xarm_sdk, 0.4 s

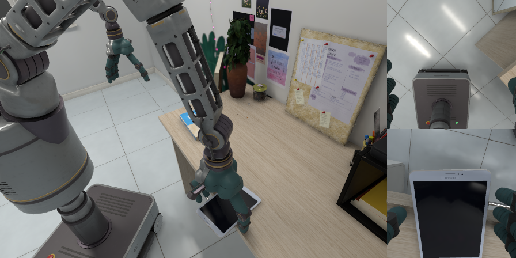R 26 -797 26, 1 1 -100, 54 84 1, 158, tips 0 -98 232, 37 89 234, 0 89 234, -37 96 235. L 647 -90 215, 0 0 -100, 0 -100 0, 202, tips 0 120 232, 37 -117 234, 0 -117 234, -37 -117 234. Camera -424 -939 747, 73 33 -60, 31 -94 -13
right.set_servo_cartesian([26.5, -797.2, 26.4, 179.5, 0.1, 147.1])
right.set_gripper_position(668)
right.move_thumb(0.0, -97.5, 231.5)
right.move_index(36.8, 89.1, 234.3)
right.move_middle(0.0, 89.2, 234.5)
right.move_ring(-36.8, 95.5, 234.6)
left.set_servo_cartesian([646.5, -89.7, 214.7, -179.9, 0.1, 0.0])
left.set_gripper_position(850)
left.move_thumb(0.0, 119.6, 231.8)
left.move_index(36.8, -116.9, 234.5)
left.move_middle(0.0, -116.9, 234.5)
left.move_ring(-36.8, -116.9, 234.5)

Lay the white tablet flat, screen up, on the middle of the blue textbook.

right.set_servo_cartesian([-1.8, -780.6, 21.4, 179.5, 0.1, 147.0])
right.set_gripper_position(649)
right.move_thumb(0.0, -92.5, 231.5)
right.move_index(36.9, 89.6, 234.2)
right.move_middle(0.0, 89.8, 234.4)
right.move_ring(-36.9, 89.9, 234.6)
left.set_servo_cartesian([646.0, -89.0, 215.2, -180.0, 0.1, 0.0])
